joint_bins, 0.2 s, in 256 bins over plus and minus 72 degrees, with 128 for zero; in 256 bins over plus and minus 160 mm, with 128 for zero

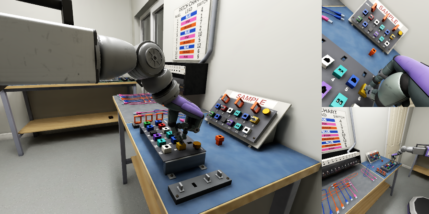R joints -24 87 89 -11 -52 19, 678 265 82, 0 0 -100, 99 16 0, 0, tips 21 41 122, 21 57 122, 5 29 74, -8 27 70, -18 29 63. Torso joints 692. Base. Camera 530 -89 285, 22 93 -29, 97 -23 2

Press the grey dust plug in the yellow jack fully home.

128 127 128 128 129 128 0 128 128 128 128 128 128 128 128 128 128 128 128 128 128 128 128 128 128 128
